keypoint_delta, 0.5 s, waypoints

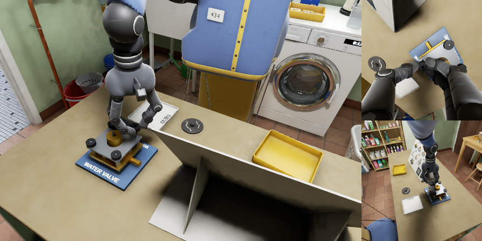R -104 434 476, 0 100 0, -93 0 -37, 14, tips 0 -19 176, 15 17 178, -15 18 178. Camera 552, 2 66 75, 100 -3 0

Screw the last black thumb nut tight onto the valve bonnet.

R500508498487499496513499506t500510496i500494497m500491497
